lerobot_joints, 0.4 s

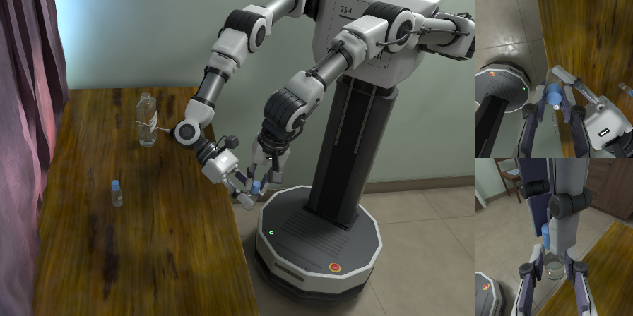R joints 94 -5 46 75 -69 51, 706 6 206, 1 91 -42, 100 -1 1, 27. L joints 110 -19 46 18 -60 -136, 705 13 254, 1 -18 -98, 58 -80 15, 22. Torso joints 730. Camera 1374 354 906, -68 -41 -61, -56 82 8
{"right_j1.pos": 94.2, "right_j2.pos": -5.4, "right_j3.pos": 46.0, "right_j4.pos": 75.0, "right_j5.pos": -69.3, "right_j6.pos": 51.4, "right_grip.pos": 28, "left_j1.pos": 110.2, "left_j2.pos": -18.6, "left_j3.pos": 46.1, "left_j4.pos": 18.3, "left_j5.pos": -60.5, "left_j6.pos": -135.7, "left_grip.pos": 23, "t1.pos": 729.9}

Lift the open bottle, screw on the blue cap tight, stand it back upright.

{"right_j1.pos": 93.9, "right_j2.pos": -5.4, "right_j3.pos": 45.4, "right_j4.pos": 74.5, "right_j5.pos": -69.8, "right_j6.pos": 51.7, "right_grip.pos": 23, "left_j1.pos": 110.6, "left_j2.pos": -18.6, "left_j3.pos": 46.9, "left_j4.pos": 18.5, "left_j5.pos": -59.8, "left_j6.pos": -141.4, "left_grip.pos": 17, "t1.pos": 729.8}
